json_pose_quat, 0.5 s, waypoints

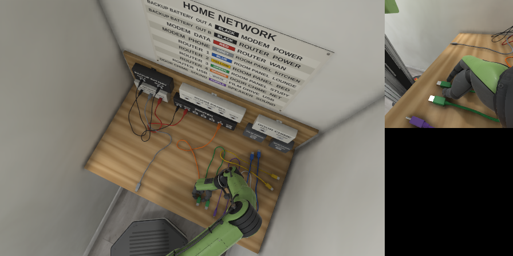R 331 -335 815, -52 25 -82, 42 91 1, 11, tips 15 28 124, 16 66 126, 7 44 75, -10 40 66. Base. Camera 271 -303 2063, 31 -2 -95, -9 -100 -1
{"arm": {"position": [0.331, -0.335, 0.815], "rotation": [0.292, -0.205, -0.932, -0.067], "gripper": 0.011, "thumb": [0.015, 0.028, 0.124], "index": [0.016, 0.066, 0.126], "middle": [0.007, 0.044, 0.075], "ring": [-0.010, 0.040, 0.066]}, "base": [0.000, 0.000, 0.000]}

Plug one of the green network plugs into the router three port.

{"arm": {"position": [0.331, -0.335, 0.813], "gripper": 0.003, "thumb": [0.015, 0.033, 0.124], "index": [0.016, 0.057, 0.126], "middle": [0.006, 0.044, 0.075], "ring": [-0.010, 0.041, 0.066]}}
